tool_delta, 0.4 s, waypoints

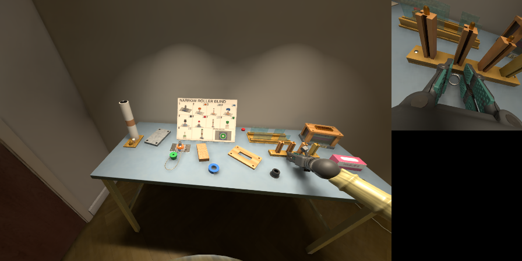R 589 576 571, 12 53 84, 99 0 -14, 26. Head -11 34. Camera 607, 0 56 83, 100 0 0

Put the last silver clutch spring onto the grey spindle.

R507500496500500500491
